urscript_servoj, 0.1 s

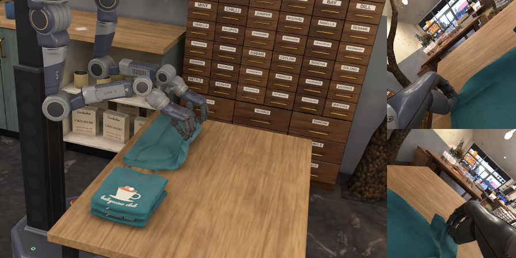R joints 9 7 -29 97 -9 -53 15, 528 -83 898, 24 3 -97, 96 14 25, 0, tips 15 43 122, 21 57 125, 4 56 124, -13 53 122, -28 55 109. L joints 23 -1 -28 93 -7 -41 9, 517 171 842, 25 0 -97, -97 -1 -25, 0, tips 16 -41 123, 21 -56 125, 4 -54 125, -13 -50 122, -27 -52 109. Torso joints 663. Base. Camera 884 -1492 1642, -20 87 -44, 96 27 9
servoj([0.1573, 0.1307, -0.5074, 1.6878, -0.1487, -0.9285, 0.2636]) # right
rq_move(255) # right
set_thumb([0.015, 0.043, 0.122]) # right
set_index([0.021, 0.057, 0.125]) # right
set_middle([0.004, 0.056, 0.124]) # right
set_ring([-0.013, 0.053, 0.122]) # right
set_little([-0.028, 0.055, 0.109]) # right
servoj([0.4087, -0.0170, -0.4931, 1.6219, -0.1218, -0.7115, 0.1487]) # left
rq_move(255) # left
set_thumb([0.016, -0.041, 0.123]) # left
set_index([0.021, -0.056, 0.125]) # left
set_middle([0.004, -0.054, 0.125]) # left
set_ring([-0.013, -0.050, 0.122]) # left
set_little([-0.027, -0.052, 0.109]) # left
set_torso([0.663])
set_base([0.000, 0.000, 0.0000])

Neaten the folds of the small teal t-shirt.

servoj([0.1371, 0.0140, -0.5151, 1.7691, -0.3128, -0.8794, 0.3770]) # right
set_thumb([0.017, 0.055, 0.117]) # right
set_index([0.021, 0.048, 0.122]) # right
set_middle([0.004, 0.053, 0.123]) # right
set_little([-0.027, 0.056, 0.109]) # right
servoj([0.4179, -0.0826, -0.4772, 1.6481, -0.1336, -0.6232, 0.1209]) # left
set_thumb([0.018, -0.056, 0.117]) # left
set_index([0.020, -0.045, 0.121]) # left
set_middle([0.004, -0.050, 0.123]) # left
set_base([0.000, 0.000, 0.0003])
